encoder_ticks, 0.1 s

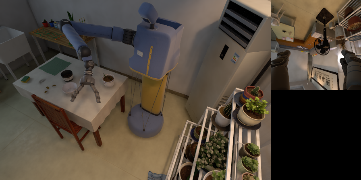R joints 111 52 -104 126 -41 -27 37, 816 -97 1287, 72 42 -55, -51 86 0, 152, tips 0 -94 176, 15 92 177, -15 92 177. Torso joints 808. Base. Camera 1234 581 2140, -59 -37 -72, -55 84 2
3309,2634,861,3482,1577,1746,2465,152,0,-94,176,15,92,177,-15,92,177,808,0,0,2048

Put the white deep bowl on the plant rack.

3310,2633,860,3481,1576,1746,2466,152,0,-93,176,15,93,177,-15,92,177,808,-1,-2,1990
